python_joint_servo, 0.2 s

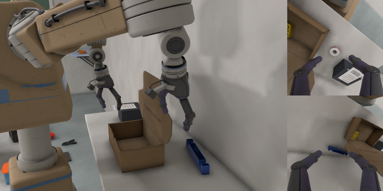R joints 125 68 -116 131 -66 8 60, 345 -312 244, 24 26 -94, -11 97 24, 73, tips 0 -44 147, 0 46 147. L joints 105 16 -118 124 -65 -13 130, 335 158 138, 21 -1 -98, -42 90 -10, 72, tips 0 45 146, 0 -43 147. Torso joints 578. Base. Camera -47 -853 509, 46 84 -29, 88 -48 -1
right.servo_j([2.179, 1.195, -2.029, 2.289, -1.159, 0.132, 1.039])
right.gripper.move(0.073)
right.move_thumb(0.000, -0.044, 0.147)
right.move_index(0.000, 0.046, 0.147)
left.servo_j([1.837, 0.277, -2.058, 2.169, -1.134, -0.224, 2.275])
left.gripper.move(0.072)
left.move_thumb(0.000, 0.045, 0.146)
left.move_index(0.000, -0.043, 0.147)
torso.move(0.578)
base.move(0.000, 0.000, 0.000)

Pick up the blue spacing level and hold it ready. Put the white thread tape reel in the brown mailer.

right.servo_j([2.055, 1.098, -2.054, 2.087, -1.065, 0.126, 0.769])
right.gripper.move(0.061)
right.move_thumb(0.000, -0.041, 0.146)
right.move_index(0.000, 0.035, 0.146)
left.servo_j([1.807, 0.343, -2.083, 2.130, -1.068, -0.240, 1.900])
left.gripper.move(0.078)
left.move_thumb(0.000, 0.048, 0.146)
left.move_index(0.000, -0.047, 0.146)
